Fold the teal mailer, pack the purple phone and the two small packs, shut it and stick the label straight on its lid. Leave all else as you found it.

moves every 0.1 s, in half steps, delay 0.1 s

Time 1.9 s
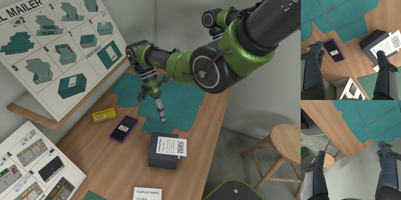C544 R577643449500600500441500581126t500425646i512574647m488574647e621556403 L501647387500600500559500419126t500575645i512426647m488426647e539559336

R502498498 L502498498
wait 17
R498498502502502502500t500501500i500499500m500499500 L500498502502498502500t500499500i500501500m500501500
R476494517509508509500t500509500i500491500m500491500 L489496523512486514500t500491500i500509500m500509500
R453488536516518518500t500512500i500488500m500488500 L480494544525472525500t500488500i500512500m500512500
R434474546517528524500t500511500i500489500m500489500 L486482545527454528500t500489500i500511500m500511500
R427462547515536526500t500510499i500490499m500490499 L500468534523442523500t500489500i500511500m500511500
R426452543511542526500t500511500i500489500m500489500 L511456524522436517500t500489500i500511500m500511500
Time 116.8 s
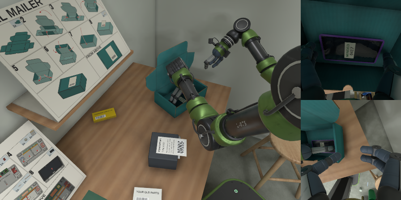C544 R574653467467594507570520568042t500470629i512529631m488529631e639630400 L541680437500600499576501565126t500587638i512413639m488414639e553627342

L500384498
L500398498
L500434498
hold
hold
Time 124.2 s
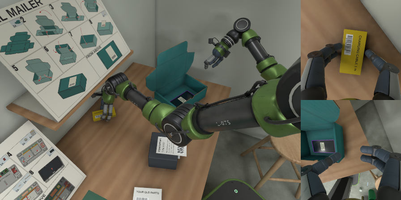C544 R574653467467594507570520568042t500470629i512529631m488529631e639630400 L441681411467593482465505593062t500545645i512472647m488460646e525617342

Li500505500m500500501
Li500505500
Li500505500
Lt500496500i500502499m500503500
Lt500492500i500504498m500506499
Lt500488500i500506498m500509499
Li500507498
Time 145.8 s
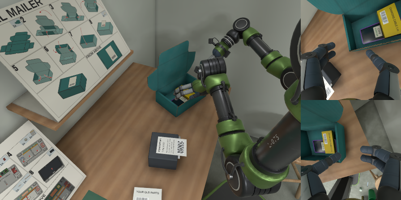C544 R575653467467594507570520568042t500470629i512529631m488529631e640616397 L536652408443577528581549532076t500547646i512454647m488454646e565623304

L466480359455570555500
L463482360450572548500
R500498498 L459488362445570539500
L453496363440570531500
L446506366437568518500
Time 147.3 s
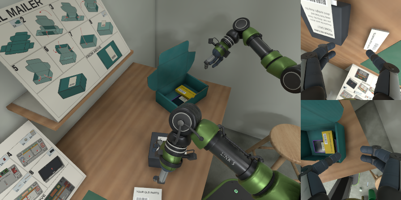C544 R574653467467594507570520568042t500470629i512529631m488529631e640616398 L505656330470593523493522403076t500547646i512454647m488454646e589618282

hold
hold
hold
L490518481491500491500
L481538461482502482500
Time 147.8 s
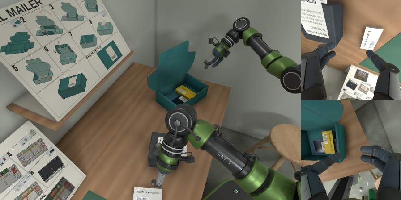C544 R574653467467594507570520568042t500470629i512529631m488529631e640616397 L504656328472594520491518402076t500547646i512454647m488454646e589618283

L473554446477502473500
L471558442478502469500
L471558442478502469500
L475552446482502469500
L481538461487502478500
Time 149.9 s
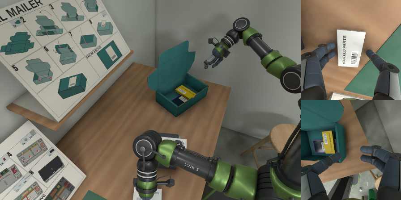C544 R574653467467594507570520568042t500470629i512529631m488529631e640616397 L497682313500600501494501400076t500547646i512454647m488454646e577622295

L502506498
hold
Li500498500
hold
Lt500495500i500505500m500505500
hold
Lm500505500
Lt500495500i500505500m500505500
Lt500495500i500505500m500505500
Lt500494500i500505500m500505500
Li500505500m500505500
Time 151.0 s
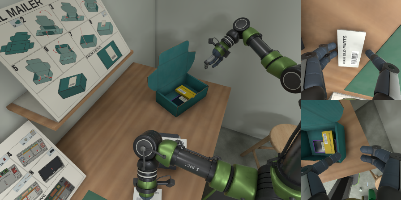C544 R574653467467594507570520568042t500470629i512529631m488529631e640616397 L497682314500600501494501400069t500545645i512457646m488459646e577622295

Lt500494500i500505500m500505500
Li500505500m500505500
Lt500495500i500505500m500505500
Lt500495500i500505500m500505500
Lt500495500i500505500m500505500
Li500505500m500505500
Lt500495500i500505500
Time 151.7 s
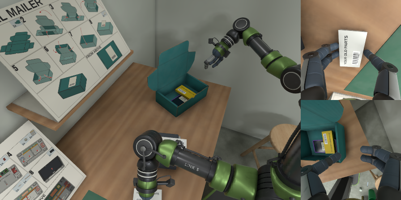C544 R575653467467594507570520568042t500470629i512529631m488529631e640616397 L497682314500600501494501400059t500540645i512463646m488464646e577622295

Li500505500m500499500
Lt500499500m500499500
Lt500498500i500501500m500501500
Lt500495500i500503500m500504500
Lt500490499i500506499m500507499
Lt500489499i500507499m500508499
L500504498t500489499i500508499
L500500498i500508499m500508499
L500492500
L502482500
L502470500
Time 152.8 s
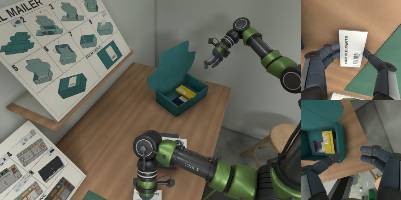C544 R574653467467594507570520568042t500470629i512529631m488529631e640616397 L497682313500600501494501400053t500537645i512467646m488467646e577622295

L502458498
L502460498
L500472498
L500486498
hold
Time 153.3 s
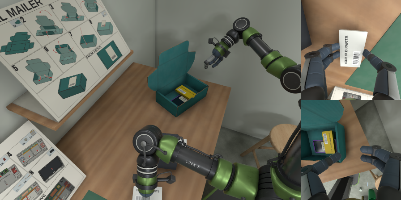C544 R574653467467594507570520568042t500470629i512529631m488529631e640616397 L498675314500600501494501400053t500537645i512467646m488467646e578622295

hold
hold
L503450506500512502500
L508408519501526506500
L521400553503540510500
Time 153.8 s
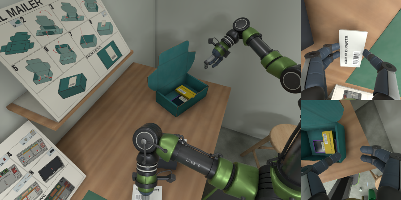C544 R574653467467594507570520568042t500470629i512529631m488529631e640616397 L497671314499600501491501400053t500537645i512467646m488467646e577622295

L536430585504544515500
L544462612506546515500
L547480625508546513500
L548486629509544511500
L550490631509542509500
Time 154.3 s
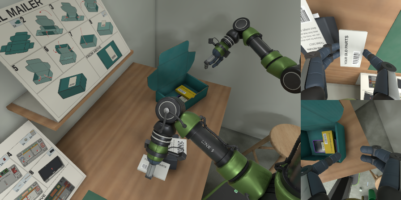C544 R574653467467594507570520568042t500470629i512529631m488529631e640616397 L504658334490599505460501408053t500537645i512467646m488467646e578621289

L550490631511540509500
L550490631511540507500
L550490631511540505500
L550492633508538503500
L550496633506534501500
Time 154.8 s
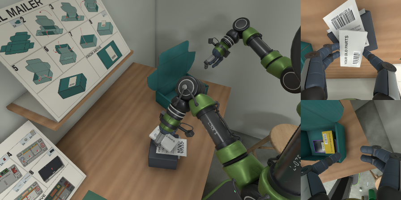C544 R574653467467594507570520568042t500470629i512529631m488529631e640616397 L514656361487598515436503424053t500537645i512467646m488467646e571622290

L548500633504532499500
L548504633500530498500
L548508633499528496500
L548508633497524496500
L548506633495522495500
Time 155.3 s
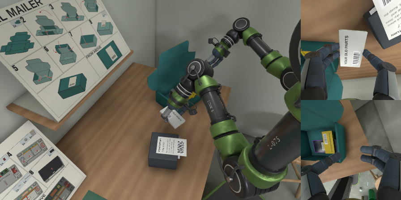C544 R574653467467594507570520568042t500470629i512529631m488529631e640616397 L524657389491598517420504440053t500537645i512467646m488467646e564622307

L548504633491520495500
L548506633489520493500
L548506633485518492500
L548504631483514492500
L548500633483512494500
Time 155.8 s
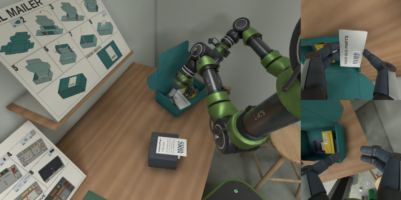C544 R574653467467594507570520568042t500470629i512529631m488529631e640616397 L534659418498600509413503451053t500537645i512467646m488467646e561617333

L546500631484508496500
L548500631488506497500
L545504623
L532520585
L517538540
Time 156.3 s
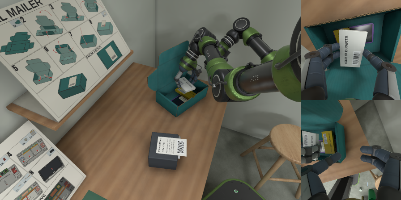C544 R575653468467594507570520568042t500470629i512529631m488529631e640616397 L543660445501600499410500456053t500537645i512467646m488467646e562598364

L505542507
L501538496
L499540496
L498548498
L500546498
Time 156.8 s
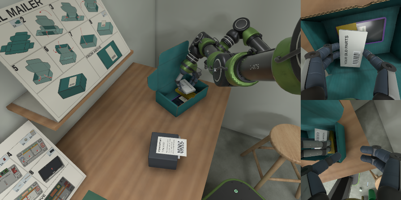C544 R574653467467594507570520568042t500470629i512529631m488529631e640616397 L545669448501600500410501456053t500537645i512467646m488467646e563589372

L500536498e498450534
L501524496e499456526
L499512494e499464522
hold
L499500494
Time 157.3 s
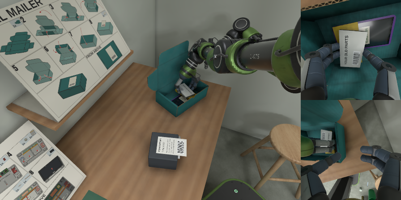C544 R575653468467594507570520568042t500470629i512529631m488529631e640616397 L545675449501600500410501456053t500537645i512467646m488467646e563581378

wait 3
Lt500493499i500506499m500506499
Lt500497500i500502500m500502500
Lt500501500i500499500m500499500
Lt500502500i500498500m500498500
Lt500503500i500496500m500497500
Lt500504500i500495500m500496500
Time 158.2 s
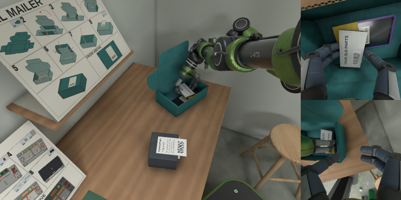C544 R575653467467594507570520568042t500470629i512529631m488529631e640616397 L545675449501600500410501455057t500539645i512465646m488465646e563580379

Lt500506500i500492501m500493500
L501498494t500504500i500490501
Lt500501500i500493501
Li500498500
Li500501500
hold
L499492496
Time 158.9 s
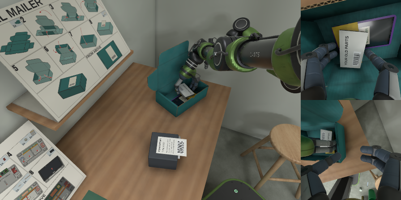C544 R575653468467594507570520568042t500470629i512529631m488529631e640616397 L545676449501600500410501456068t500543645i512457647m488458646e563580379

L499482496
L501468496
L501442494
L501418494
L501416494
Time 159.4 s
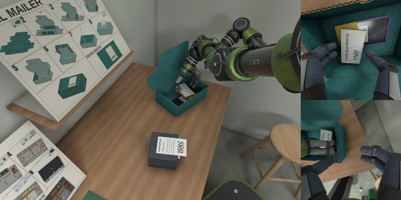C544 R575653468467594507570520568042t500470629i512529631m488529631e640616397 L545670449501600500410501456068t500543645i512457647m488458646e563586375

L501430494
L501456496
hold
hold
hold
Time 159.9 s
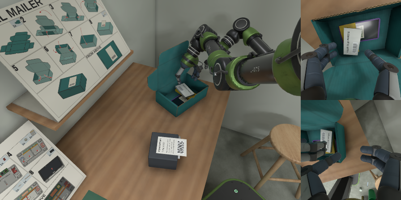C544 R575653468467594507570520568042t500470629i512529631m488529631e640616397 L545659448501600500410501456068t500543645i512457647m488458646e563592370

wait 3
Lt500505501i500496501m500495501
Lt500515503i500486502m500485503
Lt500524502i500479502m500479502
Lt500523500i500473499m500473499
Lt500515499
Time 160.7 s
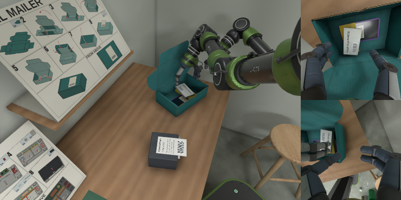C544 R575653468467594507570520568042t500470629i512529631m488529631e640616397 L545659449501600500410501456102t500561648i512442649m488442649e563591370

Lt500511498m500488498
hold
hold
L499492494511494493500t500497500i500503500m500504500
L501486492522488487500t500488500i500511500m500512500
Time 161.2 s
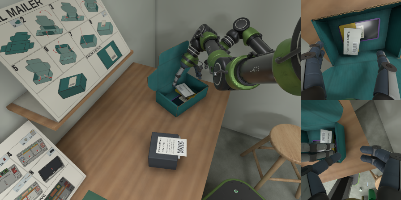C544 R575653468467594507570520568042t500470629i512529631m488529631e640616397 L545659449501600500410501455126t500575646i512427647m488426647e563591370

L501482490529482479500i500511500
L501480490531482478500t500490499i500510499m500510499
L501482490531480478500t500490499i500510499m500510499
L501482490531482478500t500489500i500511500m500511500
L503482492531480478500t500488500i500512500m500512500
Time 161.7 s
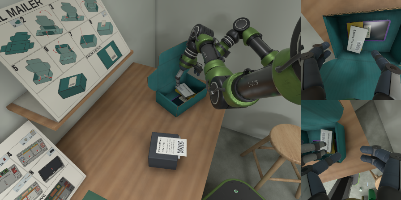C544 R575653467467594507570520568042t500470629i512529631m488529631e640616397 L545655448513597521418523447099t500559646i512443647m488443646e560601360

L501482492529478476500t500488500i500512499m500513498
L501482492527476475500t500489496i500512495m500512495
L501482492527476475500t500488491i500512490m500513489
L503484492527476475500t500487485i500513485m500513486
L503484492527476475500t500488487i500511488m500511489
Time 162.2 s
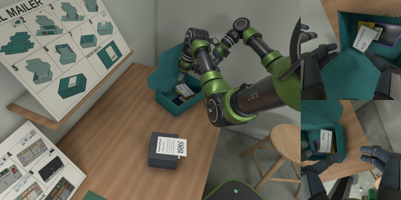C544 R575653467467594507570520568042t500470629i512529631m488529631e640616397 L546651447524587543433547442061t500541640i512462640m488463639e558608350

L503484490525476475500t500498500i500501500m500500499
L503484492523476475500t500493498i500504499m500504498
L503484492522474473500t500501500i500499500m500498500
L503484494522474473500t500493495i500505496m500505497
L503486492520474472500t500489494i500508496m500507497
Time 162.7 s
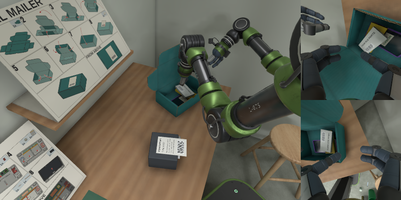C544 R575653467467594507570520568042t500470629i512529631m488529631e640616397 L547648447529573562454568442044t500531632i512470633m488470632e557613340

L503486492520474472500t500485492i500511495m500511496
L503486492520474472500t500501499i500500499m500500499
L505484493518472472500t500508502i500495501m500496501
L503484494518472472500
L505486495516472472500
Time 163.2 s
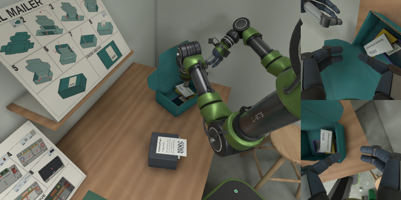C544 R574653467467594507570520568042t500470629i512529631m488529631e640616397 L548645446528557577480582446036t500527629i512473630m488473630e557617332

L505486495518474470500
L505486493516474470500m500499500
L505486493516474470500
L505486493514472470500
L505486495512472469500
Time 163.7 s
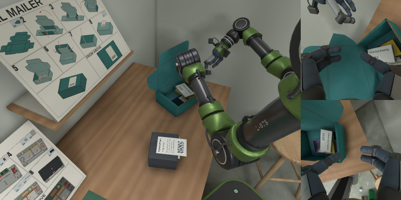C544 R574653467467594507570520568042t500470629i512529631m488529631e640616397 L548642445522543588508589455042t500530630i512471631m488471631e558619324

L505486495512474471500
L505490495509482479500
L502494496
hold
hold
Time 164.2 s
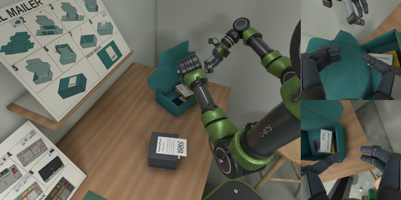C544 R574653467467594507570520568042t500470629i512529631m488529631e640616397 L549640445515534593528588463042t500530630i512471631m488471631e560620318

hold
L502496496503492490500
L505492495507484479500
L509490493510476471500
L511490491510474467500
L511492491508474467500
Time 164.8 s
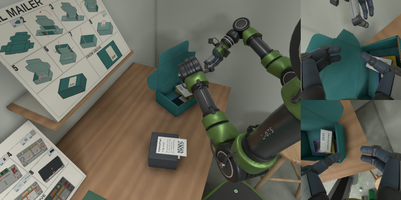C544 R574653467467594507570520568042t500470629i512529631m488529631e640616397 L550639445510529595541586469042t500530630i512471631m488471631e561621316

L511494489508476467500
L511494489508476467500
L511494489509476465500
L507496493509476465500
L502500496507476465500
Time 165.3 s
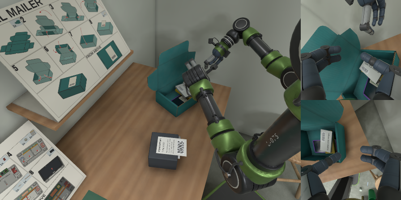C544 R574653467467594507570520568042t500470629i512529631m488529631e640616397 L552637443499522597566574484042t500530630i512471631m488471631e563622309

L498502500507476465500
L496502499507476465500
L494502499507476465500
L494502497507478465500
L492502499505478464500
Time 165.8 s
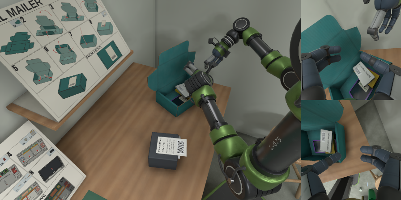C544 R574653467467594507570520568042t500470629i512529631m488529631e640616397 L551638443487520597584555500042t500530630i512471631m488471631e564622305

L492502501505480462500
L490502503505480462500
L489502505505480462500
L489500505505480462500
L489500505505480462500
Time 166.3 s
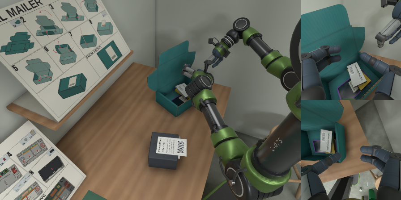C544 R574653467467594507570520568042t500470629i512529631m488529631e640616397 L548638444478521595594530515042t500530630i512471631m488471631e564622304

L485500506505480460500
L481502506503480458500
L479502507504480456500
L479502507503480458500
L485502506502484468500
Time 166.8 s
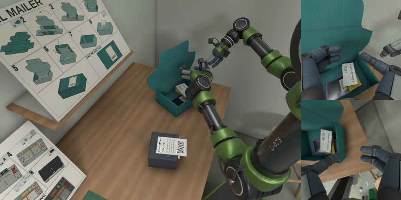C544 R574653467467594507570520568042t500470629i512529631m488529631e640616397 L545639446472526592596501529042t500530630i512471631m488471631e564622305

L490500503503490480500
hold
L498498500501498496500
hold
hold
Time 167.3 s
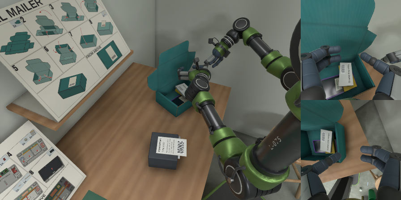C544 R574653467467594507570520568042t500470629i512529631m488529631e640616397 L543639447470529591593489535042t500530630i512471631m488471631e564622306

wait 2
R500496498
Re497512506 L500496498e500514500
Re497522506 Le500526500
Re497534508 Le500538502
Re495538509 Le500542502
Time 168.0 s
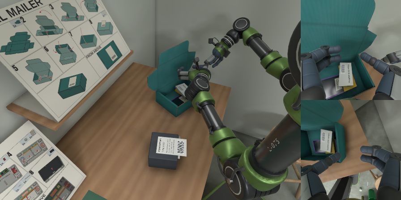C544 R575653467467594507570520568042t500470629i512529631m488529631e640617398 L543639447470529591593489535042t500530630i512471631m488471631e564624306

Re495542511 Le500546502
Re495542511 Le499546504
R500498498e495540511 L500498498e499544504
Re495534511 Le499540504
R500500498e495526509 L500500498e499532504
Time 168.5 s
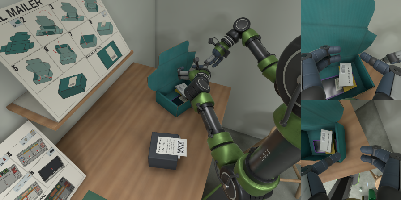C544 R574653467467594507570520568042t500470629i512529631m488529631e640626399 L543639447470529591593489535042t500530630i512471631m488471631e564633306

Re497518508 Le499520504
hold
hold
hold
R474466495499498504500 L502498496502500500500
R451432492501496510500 L500496498504500501500
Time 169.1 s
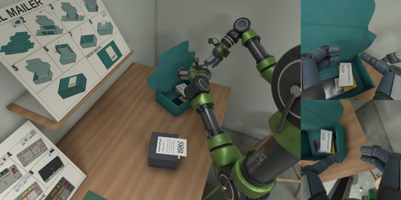C544 R574653467467594507570520568042t500470629i512529631m488529631e639630400 L543639447470529591593489535042t500530630i512471631m488471631e564637307

R429404491500496514500 L486496516
R423396490502496514500 L467496536
R421394490500494516500 L458496547
R421394490500494516500 L460496543
R423394490500494516500 L474498527
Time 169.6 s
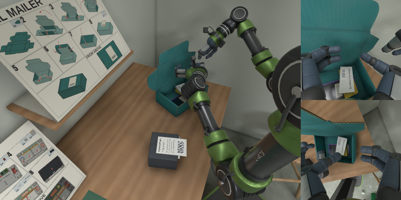C544 R561636466459591506567525570042t500470629i512529631m488529631e633626406 L539639451469528591593489535042t500530630i512471631m488471631e562637312

R423394488502496516500
R423396488502496516500
R419400486502496514500 L500498498
R408424482500496512500
R392452474
